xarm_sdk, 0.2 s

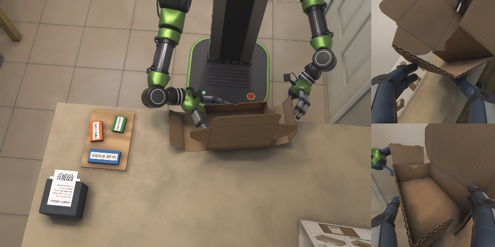R 588 -69 66, 40 87 -29, 91 -35 21, 126, tips 0 -75 145, 12 74 147, -12 75 146. L 548 176 58, 93 -36 1, -17 -45 -88, 60, tips 0 39 145, 12 -38 146, -12 -38 147. Base. Camera 1063 -115 1193, -37 -5 -93, -10 99 -2
right.set_servo_cartesian([587.8, -68.9, 65.9, 144.8, -69.0, 102.4])
right.set_gripper_position(850)
right.move_thumb(0.0, -74.6, 145.3)
right.move_index(11.5, 74.1, 146.6)
right.move_middle(-11.5, 75.1, 146.4)
left.set_servo_cartesian([548.3, 176.1, 58.4, -89.5, -28.8, -111.3])
left.set_gripper_position(406)
left.move_thumb(0.0, 39.4, 145.0)
left.move_index(11.5, -37.9, 146.4)
left.move_middle(-11.5, -37.8, 146.6)
base.move(0.0, 0.0, 0.0)

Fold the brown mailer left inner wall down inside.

right.set_servo_cartesian([585.4, -68.4, 54.8, 155.1, -70.9, 92.8])
right.set_gripper_position(791)
right.move_thumb(0.0, -70.0, 147.5)
right.move_index(11.5, 73.7, 146.3)
right.move_middle(-11.5, 62.6, 150.4)
left.set_servo_cartesian([555.2, 167.3, 66.0, -88.9, -18.2, -113.7])
left.set_gripper_position(408)
left.move_thumb(0.0, 39.7, 145.2)
left.move_index(11.5, -38.2, 146.4)
left.move_middle(-11.5, -38.2, 146.6)
